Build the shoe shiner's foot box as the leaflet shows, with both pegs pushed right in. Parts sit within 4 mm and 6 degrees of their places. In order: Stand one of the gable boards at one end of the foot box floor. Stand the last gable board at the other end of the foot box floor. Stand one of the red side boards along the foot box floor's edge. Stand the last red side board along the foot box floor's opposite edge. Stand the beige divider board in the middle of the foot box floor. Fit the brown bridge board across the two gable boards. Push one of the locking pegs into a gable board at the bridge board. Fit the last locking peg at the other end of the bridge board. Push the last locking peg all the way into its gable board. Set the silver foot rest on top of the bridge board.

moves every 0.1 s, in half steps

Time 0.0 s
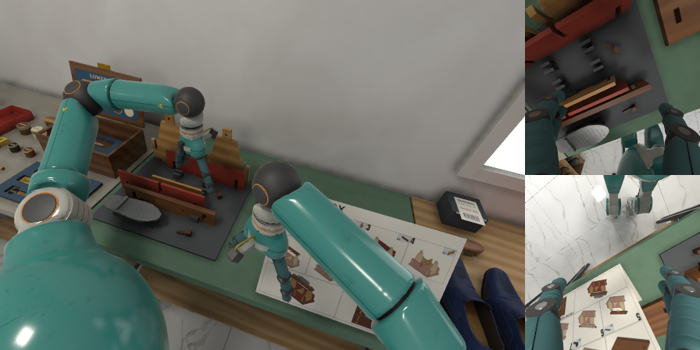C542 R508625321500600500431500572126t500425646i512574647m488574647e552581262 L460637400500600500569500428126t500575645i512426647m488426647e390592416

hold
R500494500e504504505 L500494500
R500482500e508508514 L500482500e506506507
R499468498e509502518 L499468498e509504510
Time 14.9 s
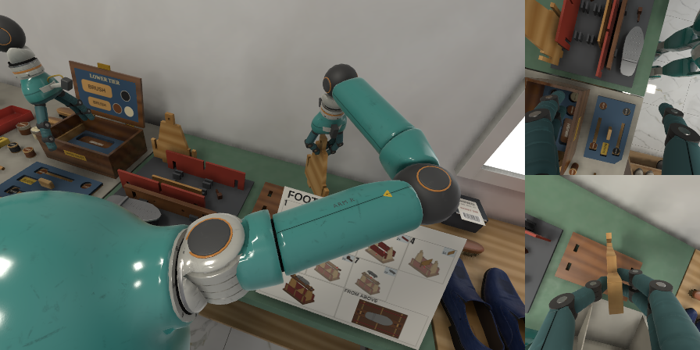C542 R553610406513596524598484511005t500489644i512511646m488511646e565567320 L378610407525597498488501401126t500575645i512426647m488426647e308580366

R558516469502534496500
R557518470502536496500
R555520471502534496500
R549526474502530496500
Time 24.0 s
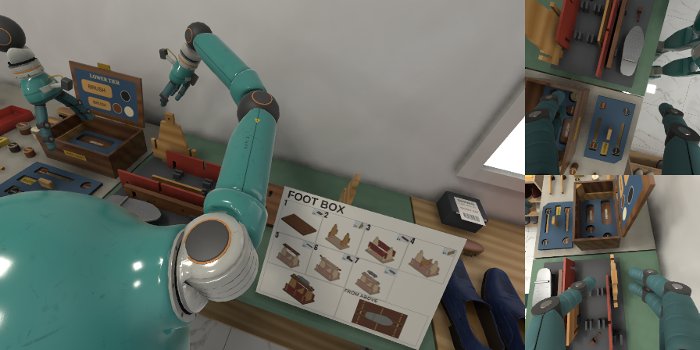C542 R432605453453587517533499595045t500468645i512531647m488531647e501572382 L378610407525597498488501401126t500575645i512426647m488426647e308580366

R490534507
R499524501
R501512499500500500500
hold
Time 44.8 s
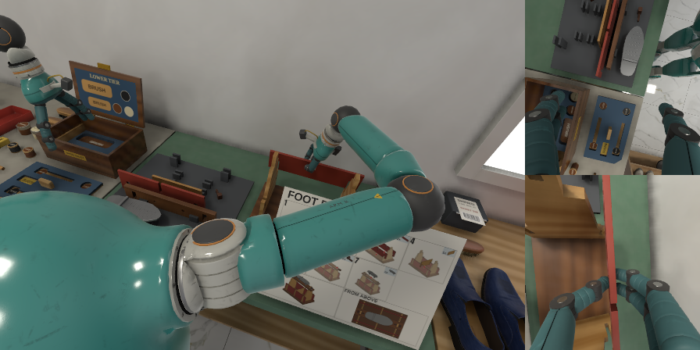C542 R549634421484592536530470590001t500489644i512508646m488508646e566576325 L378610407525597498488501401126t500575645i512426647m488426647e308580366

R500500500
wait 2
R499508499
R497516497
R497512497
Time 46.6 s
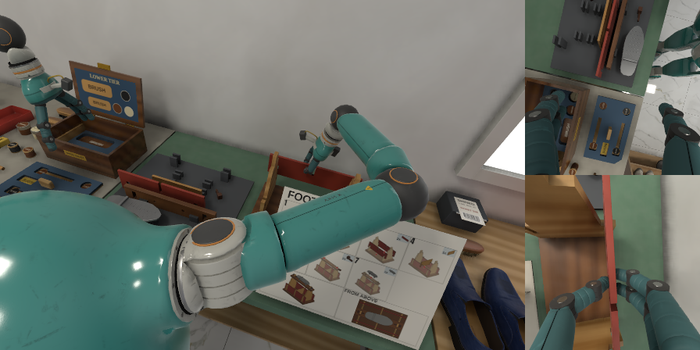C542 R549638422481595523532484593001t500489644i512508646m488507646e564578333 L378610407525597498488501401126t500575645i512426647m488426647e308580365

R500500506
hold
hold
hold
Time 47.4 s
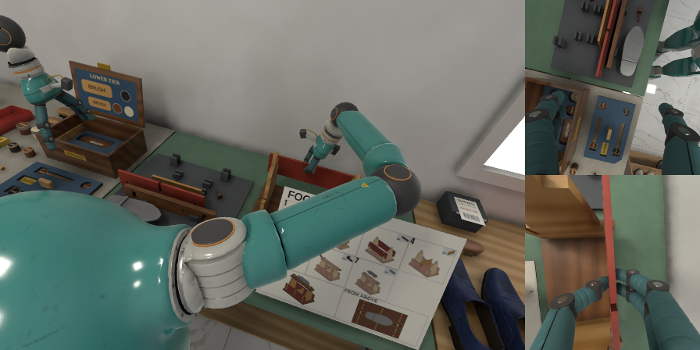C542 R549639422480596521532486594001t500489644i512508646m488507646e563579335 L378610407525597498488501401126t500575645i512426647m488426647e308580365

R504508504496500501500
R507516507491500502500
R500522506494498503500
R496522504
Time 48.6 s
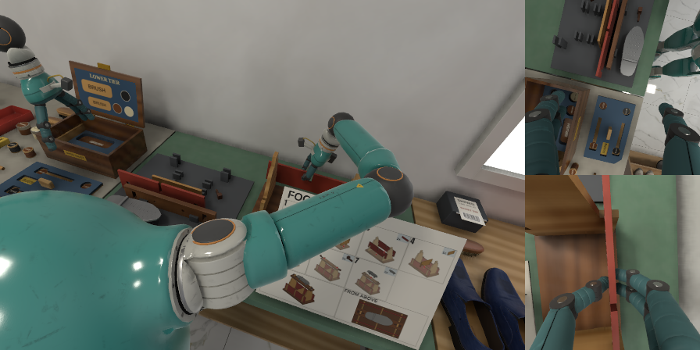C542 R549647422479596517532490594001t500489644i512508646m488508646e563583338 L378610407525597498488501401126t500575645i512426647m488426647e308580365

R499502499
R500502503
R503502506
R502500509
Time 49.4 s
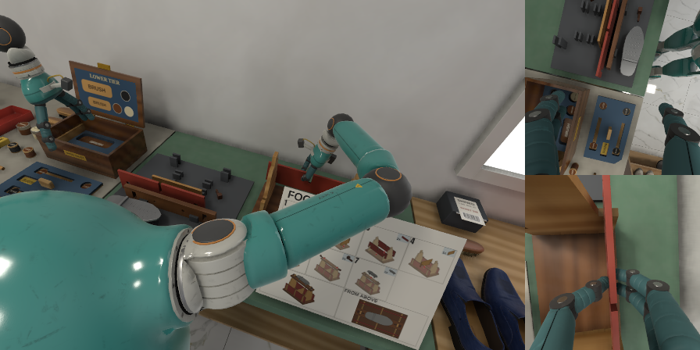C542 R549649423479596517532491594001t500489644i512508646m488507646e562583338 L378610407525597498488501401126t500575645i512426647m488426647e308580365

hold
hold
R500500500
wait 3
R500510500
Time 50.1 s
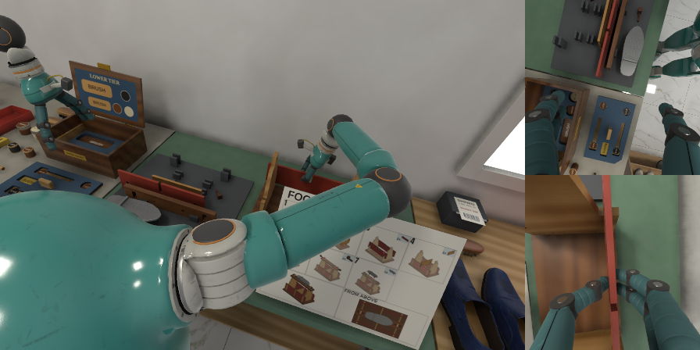C542 R549649423479596517532491594001t500489644i512508646m488507646e562583338 L378610407525597498488501401126t500575645i512426647m488426647e308580365

R500522500
R500528500501500499500e500502500
R500526500
R500520500
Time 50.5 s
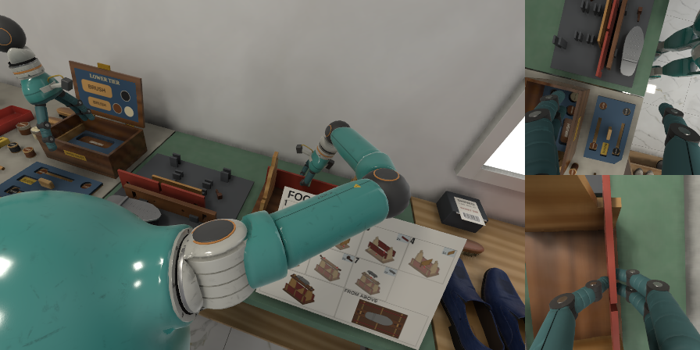C542 R549655423479596518532490594001t500489644i512508646m488507646e562584338 L378610407525597498488501401126t500575645i512426647m488426647e308580366

R499516499
R500510500
R500506500
hold
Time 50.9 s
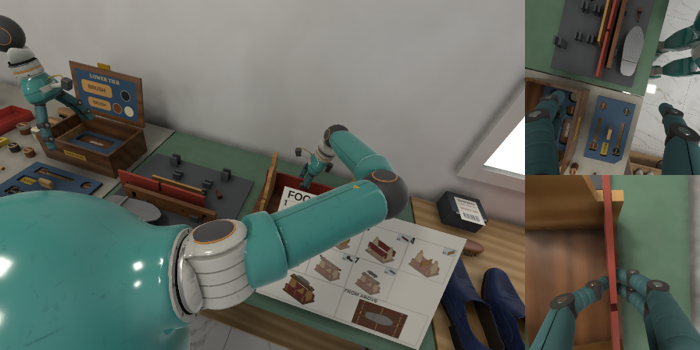C542 R549657423479596518532490594001t500489644i512508646m488507646e562586339 L378610407525597498488501401126t500575645i512426647m488426647e308580365

R499502499t500521489i500482491m500482491
Rt500507497i500494498m500494498
R500502500t500499500i500501500m500501500
Rt500498500i500502500m500502500
Rt500497500i500503500m500503500
Rt500496500i500504500m500504500
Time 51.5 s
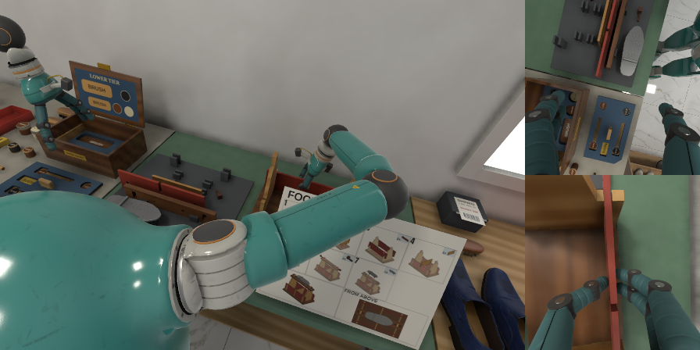C542 R549657423479596518532490594007t500486645i512511646m488510647e562586339 L378610407525597498488501401126t500575645i512426647m488426647e308580366

Rt500490500i500510500m500511500
Rt500493501
hold
hold
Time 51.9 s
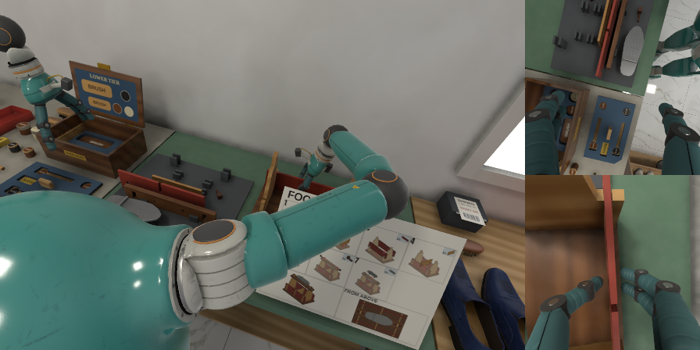C542 R549657423479596518532490594025t500478645i512519646m488520647e562586339 L378610406525597498488501401126t500575645i512426647m488426647e308580366

hold
Ri500501500
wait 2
R500478500
R500456500t500496500i500504500m500504500
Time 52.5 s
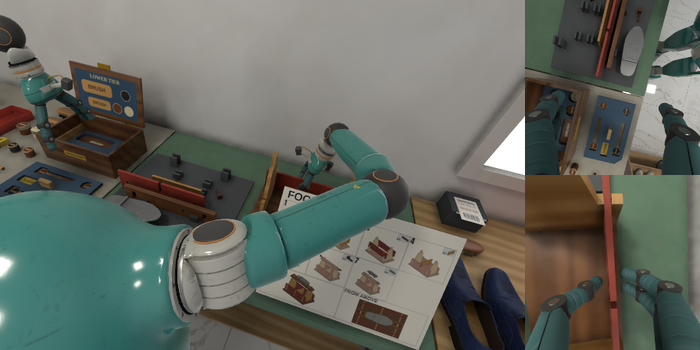C542 R549656423479596517532490594026t500478646i512521646m488521647e562585339 L378610407525597498488501401126t500575645i512426647m488426647e308580366

R500436500t500495500i500505500m500505500
R497426500
R493412498
R485404495
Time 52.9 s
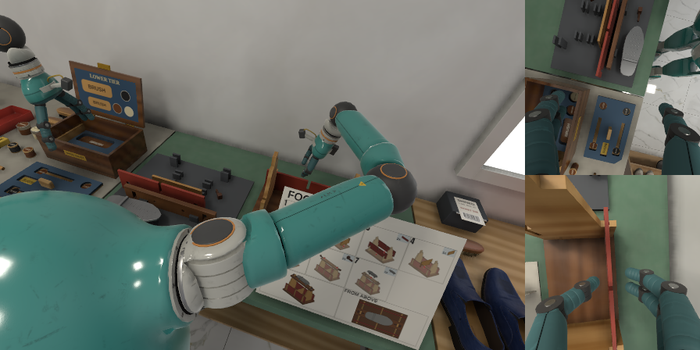C542 R548637423479596518532490594036t500473646i512526646m488526647e562580337 L378610407525597498488501401126t500575645i512426647m488426647e308580366

R472402493
R460408488499500501500e496466493
R443418485e496466493
R426432481499500501500e494474497
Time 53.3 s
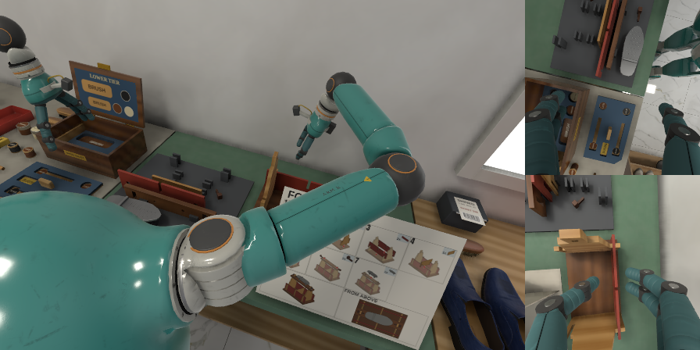C542 R538617420479596517532490594036t500473646i512526646m488526647e562573336 L378610407525597498488501401126t500575645i512426647m488426647e308580366

R415448478e494482500
R408464476499500501500e493486507
R402476478497500503500e489488515
R399482484e486488521
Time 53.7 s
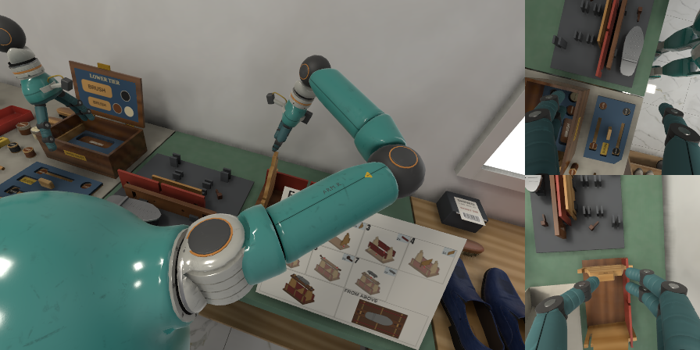C542 R517610414478596516532491594036t500473646i512526646m488526647e560569337 L378610406525597498488501401126t500575645i512426647m488426647e308580366

R396492489
R397500494
R395506501
R398512506500500503500
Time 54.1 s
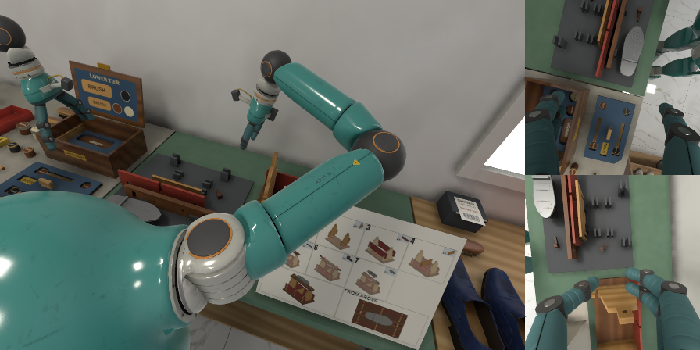C542 R494610414478596516532492594036t500473646i512526646m488526647e555568345 L378610406525597498488501401126t500575645i512426647m488426647e308580366

R399518511e459496556
R400522515
R399526514
R400530512
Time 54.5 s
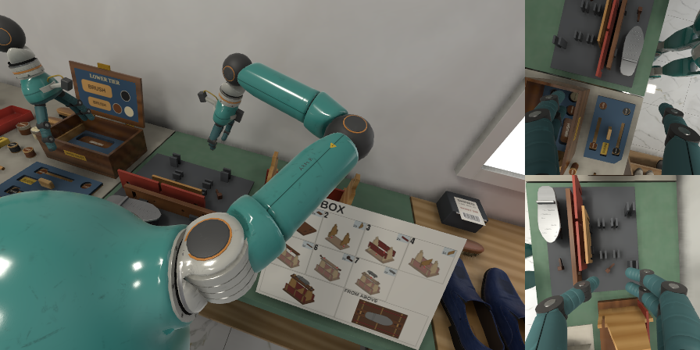C542 R472615416478596516532492594036t500473646i512526646m488526647e545568358 L378610406525597498488501401126t500575645i512426647m488426647e308580365

R400530509
R401530507499500501500e438508554
R402530502e435504548
R401530495e434506544
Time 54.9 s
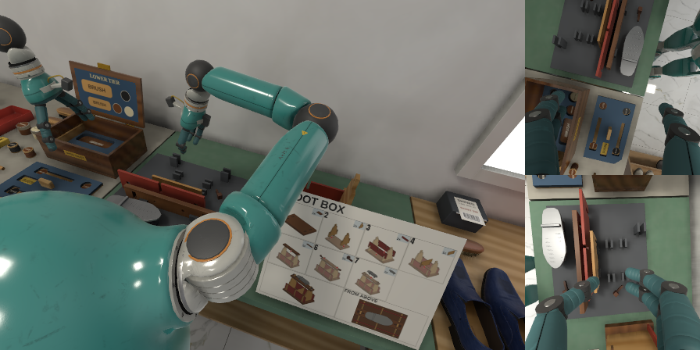C542 R451622417478596515532493594036t500473646i512526646m488526647e531570370 L378610407525597498488501401126t500575645i512426647m488426647e308580366

R400528491e433506539
R402532487499500501500e429512538
R404534484e428512533
R407534484500500503500e431514528
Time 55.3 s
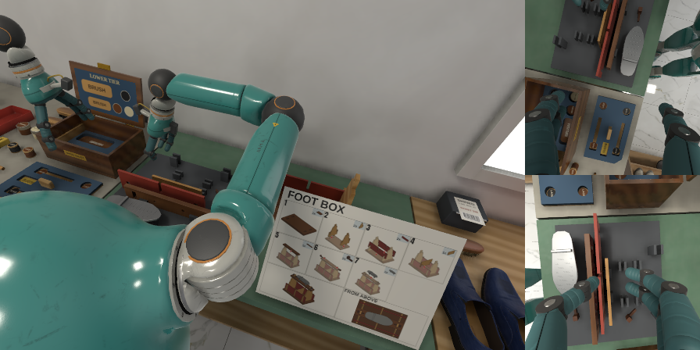C542 R429629414477596514532494594036t500473646i512526646m488526647e515572379 L378610407525597498488501401126t500575645i512426647m488426647e308580366

R419540485e435518524
R434542487499500501500e445520517
R455544492e463524512
R476544495e480524508
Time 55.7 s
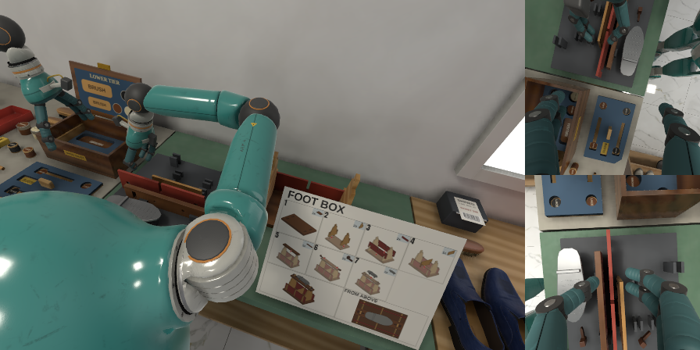C542 R416639412477596513532495594036t500473646i512526646m488526647e503576383 L378610406525597498488501401126t500575645i512426647m488426647e308580366

R492538497e493520504
R497522500e499512501
R500512500e501508501
Re503502500
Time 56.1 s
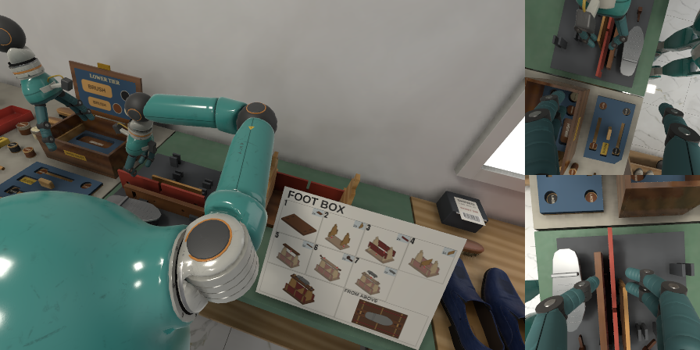C542 R416643411477596513532495594036t500473646i512526646m488526647e502580384 L378610407525597498488501401126t500575645i512426647m488426647e308580366

R500500500
hold
hold
hold
hold
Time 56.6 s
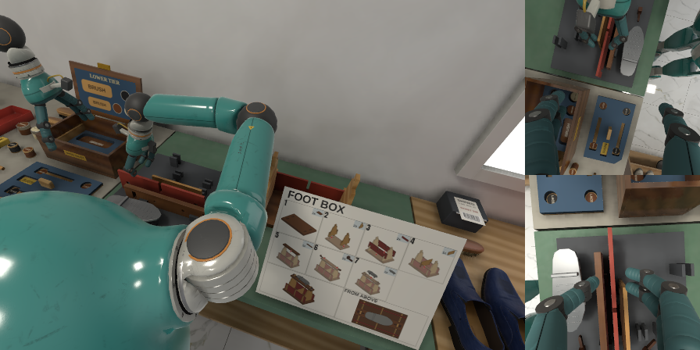C542 R416643411477596513532495594036t500473646i512526646m488526647e502580384 L378610407525597498488501401126t500575645i512426647m488426647e308580366

R500516500t500505500i500495500m500494500
R501534501499498499500
R501544501t500505500i500495500
R500544500t500504499m500497499
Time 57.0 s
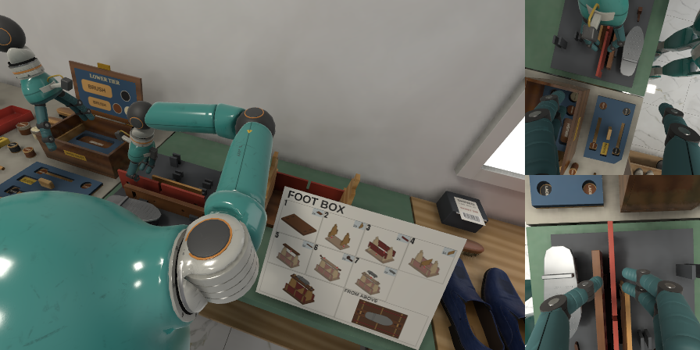C542 R416651411477597512531495595025t500478646i512521646m488520647e501583384 L378610407525597498488501401126t500575645i512426647m488426647e308580366

R500540500t500511496i500492498m500492497
R500534500t500501500i500499500m500499500
R500520500
hold
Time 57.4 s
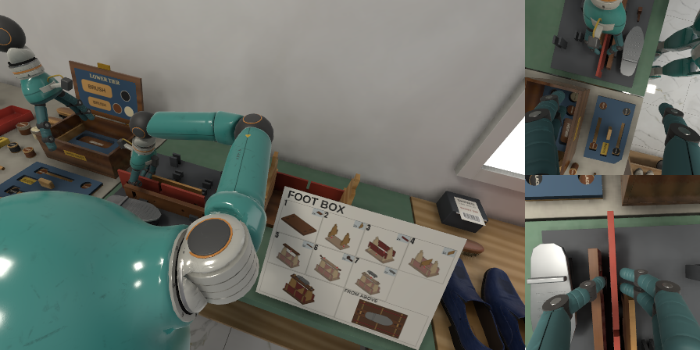C542 R416656412477597513531495595021t500481645i512519646m488518646e501587384 L378610407525597498488501401126t500575645i512426647m488426647e308580366

hold
Rt500503500i500497500m500496500
Rt500504500i500496500m500495500
Rt500505500i500496500m500495500
Rt500504500i500496500m500495500
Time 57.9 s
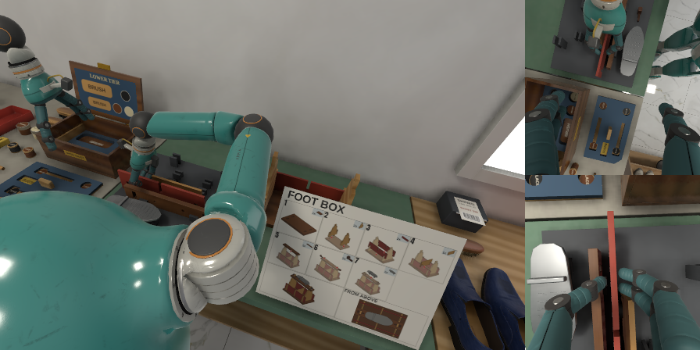C542 R416656412477597513531495595014t500484645i512516646m488515647e501587384 L378610407525597498488501401126t500575645i512426647m488426647e308580366

Rt500504500i500496500m500495500
Rt500504500i500496500m500495500
Rt500504500i500495500m500495500
Rt500502500i500495500m500499500
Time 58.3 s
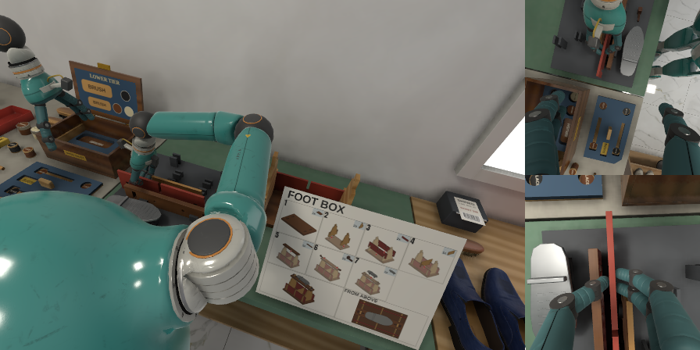C542 R416656412477597513531495595006t500488646i512511647m488510647e501587384 L378610407525597498488501401126t500575645i512426647m488426647e308580366

Rt500499500i500495500
Rt500507497i500496498m500493497
Rt500519491i500488494m500485493
Rt500529483i500481489m500478488
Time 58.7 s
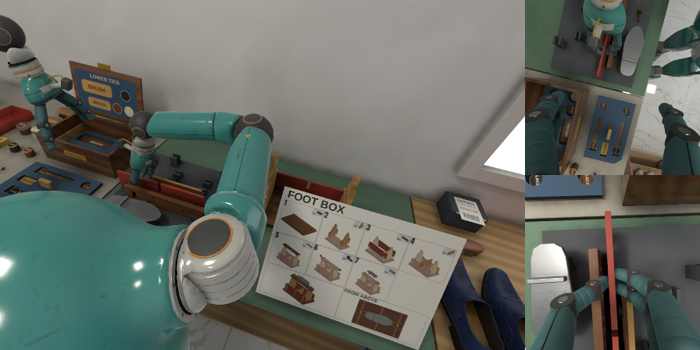C542 R416656412477597513531495595003t500489645i512509646m488509647e501587384 L378610407525597498488501401126t500575645i512426647m488426647e308580366

Rt500530481i500478488m500476487
Rt500529482
hold
Rt500528483
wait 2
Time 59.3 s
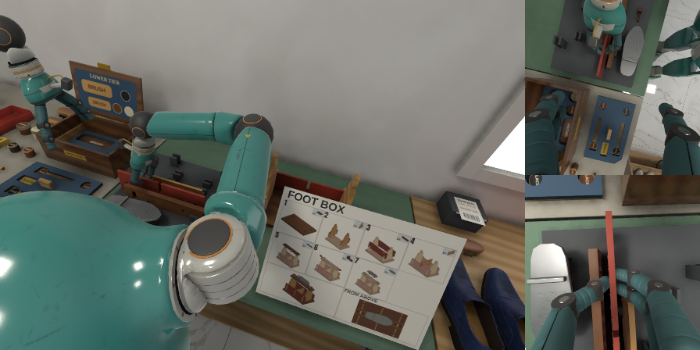C542 R416656412477597513531495595002t500490645i512509646m488509646e501587384 L378610407525597498488501401126t500575645i512426647m488426647e308580366

R500478500
R501454499e503468497
R511434498e516456494
R527426494e529456490
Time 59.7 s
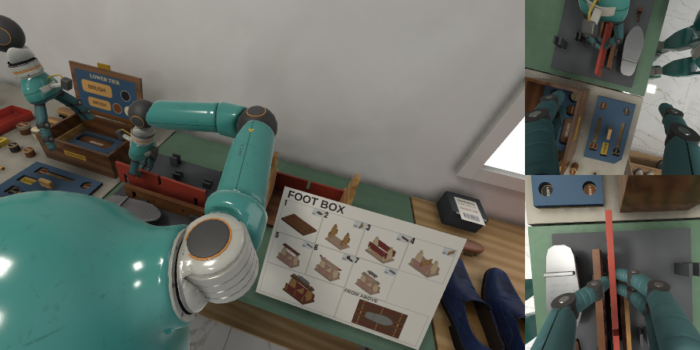C542 R417646411477596513532495595001t500490645i512509646m488509646e502582384 L378610407525597498488501401126t500575645i512426647m488426647e308580366

R552428485497500500500e555460483
R575438478e576464474
R590448475497500500500e588470466
R595454473497500500500e590476459
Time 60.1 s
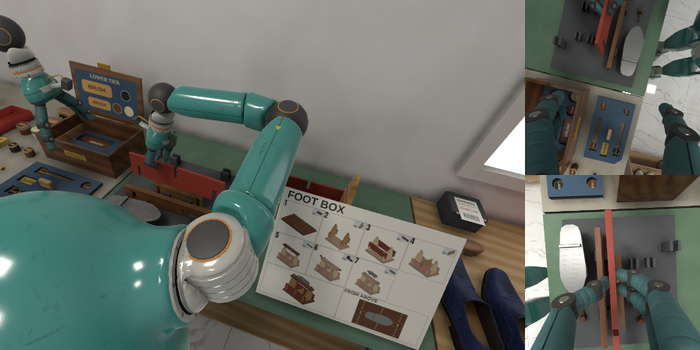C542 R434633406476596512532496595001t500490645i512509646m488509646e518574378 L378610407525597498488501401126t500575645i512426647m488426647e308580366

R595460473494500500500e586482454
R598464473e585484447
R600470474494500500500e582488442
R602474475e581490434
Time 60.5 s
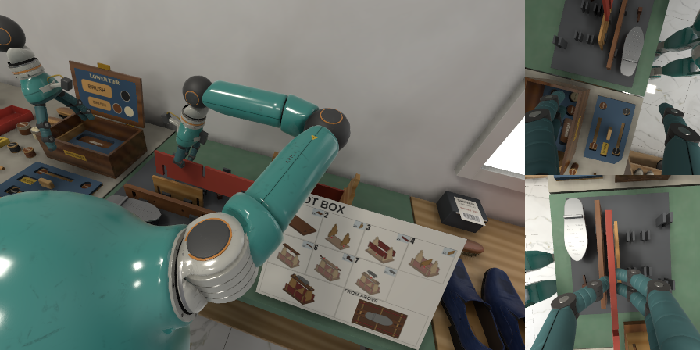C542 R456625401476597509532499595001t500490645i512509646m488509646e537570367 L378610407525597498488501401126t500575645i512426647m488426647e308580365

R603482477494500500500e574498433
R604486478e569498427
R604492481496500498500e565498422
R606498482494500500500e553500425
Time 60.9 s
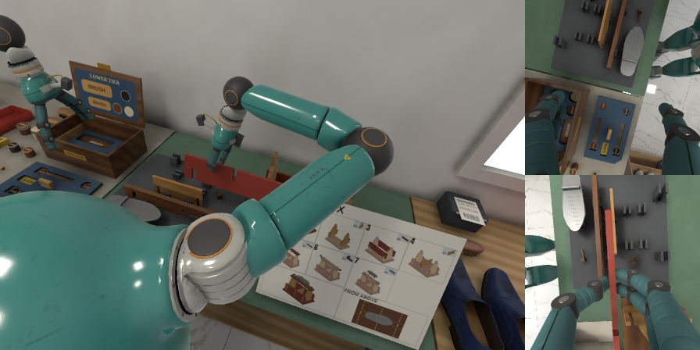C542 R479623396475597506532502595001t500490645i512509646m488509646e552570350 L378610407525597498488501401126t500575645i512426647m488426647e308580366

R607504484493500498500e547500424
R607500487494500500500
R604502489494500500500
R607500492494500500500
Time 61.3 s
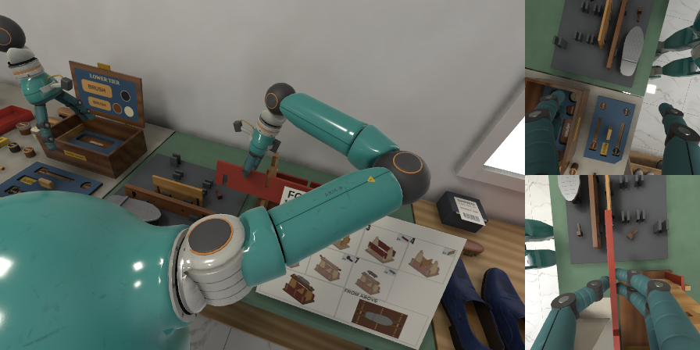C542 R502623393475597502531506595001t500490645i512509646m488509646e562570334 L378610406525597498488501401126t500575645i512426647m488426647e308580366

R608496499493500498500
R606494504492500500500
R596500507492498500500
R584510510493498498500
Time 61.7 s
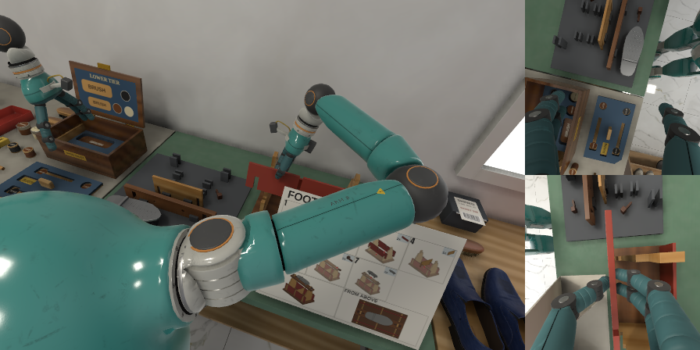C542 R524623394474596496531512594001t500490645i512509646m488509646e565571325 L378610406525597498488501401126t500575645i512426647m488426647e308580366

R556526505496500498500
R531538501
R511536501499500499500
R501526501
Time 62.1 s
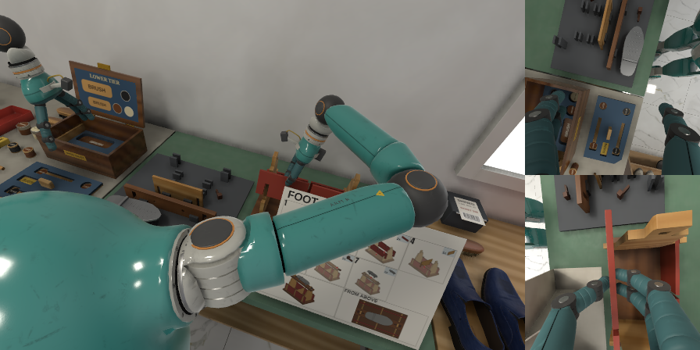C542 R530630395474596495531513594001t500490645i512509646m488509646e565573325 L378610406525597498488501401126t500575645i512426647m488426647e308580366

R499512501
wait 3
R500500500
hold
hold
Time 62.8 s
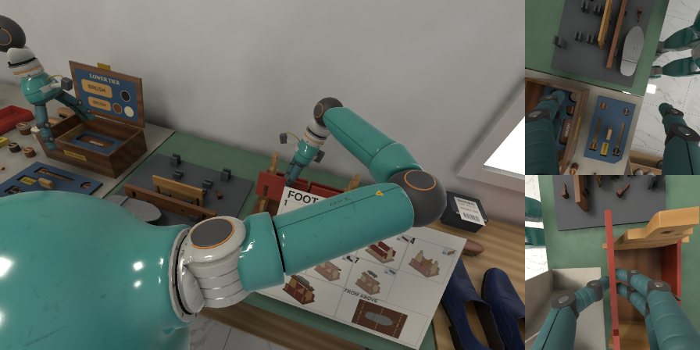C542 R530631395474597495531513594001t500490645i512509646m488509646e565573325 L378610407525597498488501401126t500575645i512426647m488426647e308580366

R500508500
R499516499499502499500
R499514499
hold
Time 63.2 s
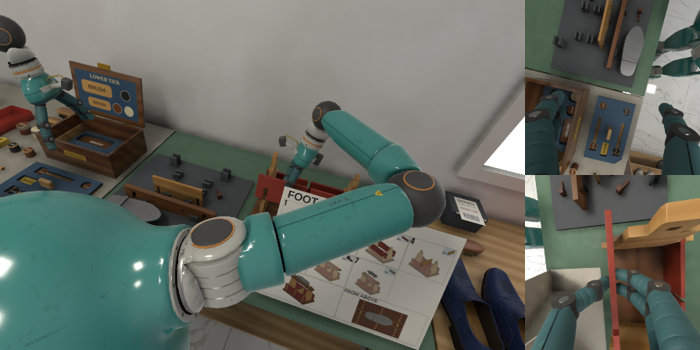C542 R530634395475597495532513594001t500490645i512509646m488509646e565574325 L378610407525597498488501401126t500575645i512426647m488426647e308580366

R500502500
R501504501
R501504504
R501502504
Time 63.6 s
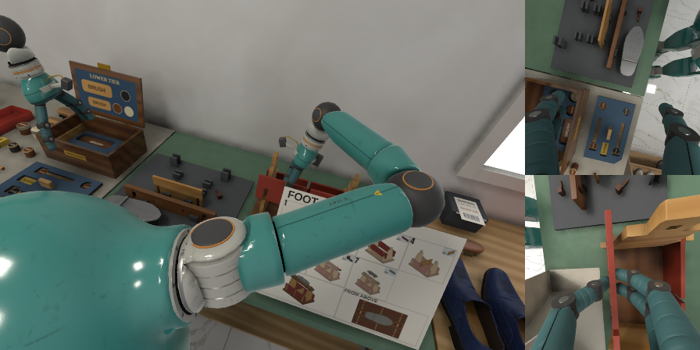C542 R530634395475597495532513594001t500490645i512509646m488509646e565574326 L378610407525597498488501401126t500575645i512426647m488426647e308580366

R501500504501500501500
R501500501504500499500
R497502494510500496500
R496504487514500495500
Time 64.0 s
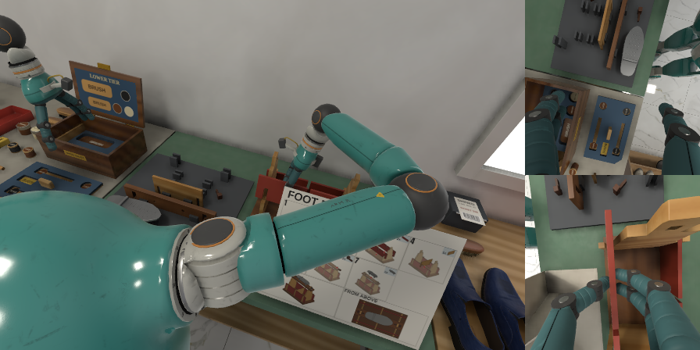C542 R530635395476597500532508594001t500490645i512509646m488509646e566573324 L378610407525597498488501401126t500575645i512426647m488426647e308580366

R495504483517500495500
R495504483517500495500
R495502488512500495500
R497500494506500497500
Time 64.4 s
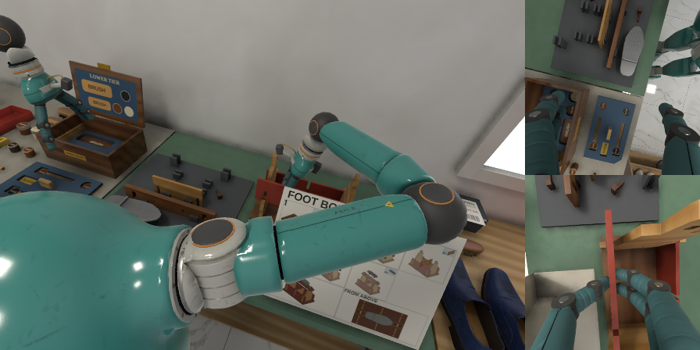C542 R529636392479597510532497595001t500490645i512509646m488509646e567571316 L378610406525597498488501401126t500575645i512426647m488426647e308580366

hold
R500500500
hold
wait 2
R500510494504500499500
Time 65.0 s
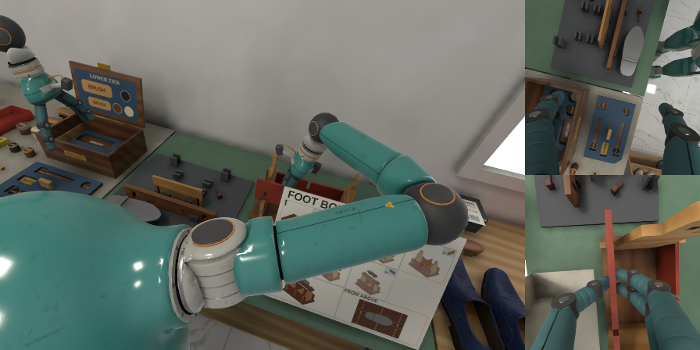C542 R529636392479597511532497595001t500490645i512509646m488509646e567571315 L378610407525597498488501401126t500575645i512426647m488426647e308580366

R502518490507500496500t500527483i500477487
R499520493
R493520498
R496522501
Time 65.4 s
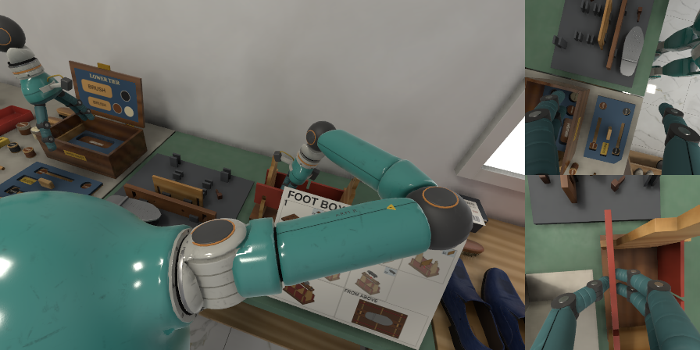C542 R529640391481597514532493594001t500490645i512509646m488509646e567571314 L378610406525597498488501401126t500575645i512426647m488426647e308580366

R500522500
R501518499
R500514500
R500508503
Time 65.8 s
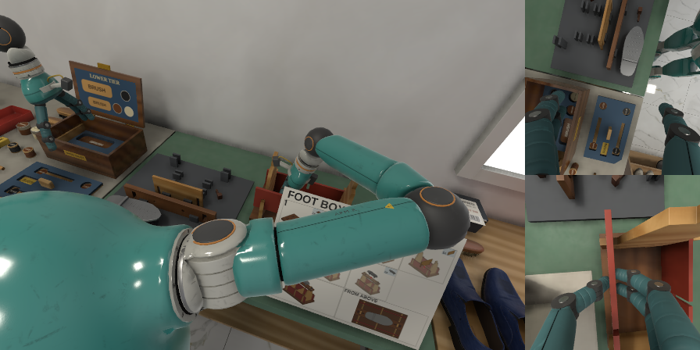C542 R529644391481597514532493594001t500490645i512509646m488509646e567572314 L378610406525597498488501401126t500575645i512426647m488426647e308580366

R503504506
R504502507
R503502506
R501500501
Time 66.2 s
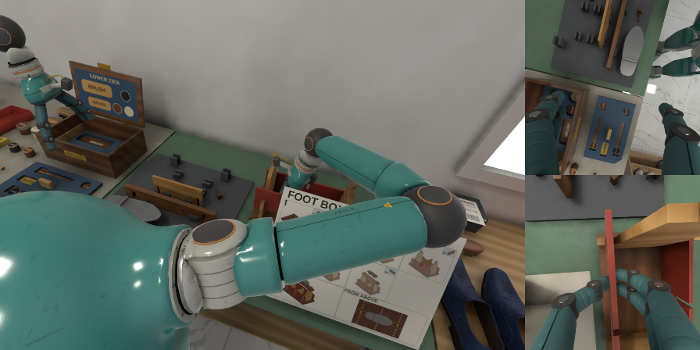C542 R529645392481597513532493595001t500490644i512509646m488508646e567573315 L378610406525597498488501401126t500575645i512426647m488426647e308580366

R499500496
R499502493
R498502491
R499502496
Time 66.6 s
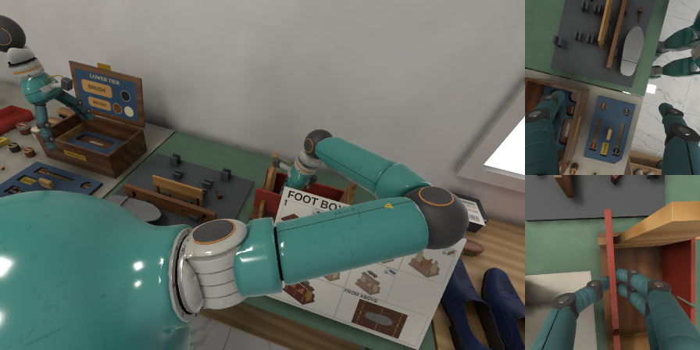C542 R529645391481597514532493594001t500490644i512509646m488509646e567572314 L378610407525597498488501401126t500575645i512426647m488426647e308580366

R500504503500498500500
R500506503
R500504503500500500500
R500502500
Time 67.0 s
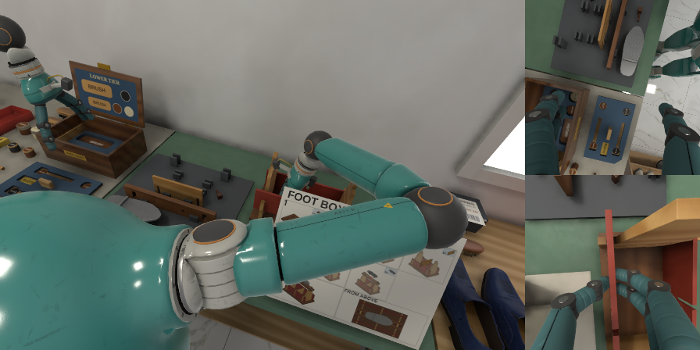C542 R529647391480597514532493595001t500490644i512509646m488509646e567573315 L378610407525597498488501401126t500575645i512426647m488426647e308580366

hold
hold
hold
hold
R500510500
